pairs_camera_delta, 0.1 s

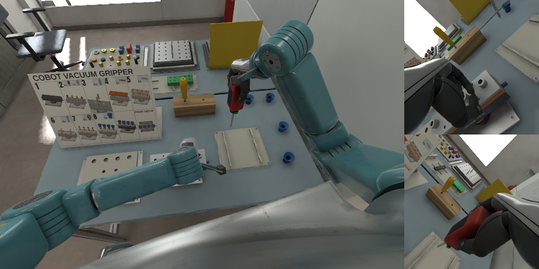R 103 -121 535, 0 56 83, -26 -80 54, 35, tips 15 20 124, 24 71 126, 7 71 125. L -33 88 623, 1 55 83, 12 83 -55, 0, tips 18 -35 105, 19 -54 107, 7 -44 66. Base. Head -17 56. Camera 673, 0 -56 -83

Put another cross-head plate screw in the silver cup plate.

R: position x=+0 y=-1 z=+0 grip=-15 thumb thumb_x=+4 thumb_y=+40 thumb_z=-16 index index_x=-3 index_y=-21 index_z=-7 middle middle_x=-1 middle_y=-21 middle_z=-8 | L: position x=-2 y=+5 z=+6 rotation rx=-0.4 ry=-0.3 rz=+0.1 grip=+1 thumb thumb_x=+1 thumb_y=-4 thumb_z=-1 index index_x=+1 index_y=+4 index_z=-2 middle middle_x=+0 middle_y=+0 middle_z=+0 | head pan=+0.1 tilt=-0.1
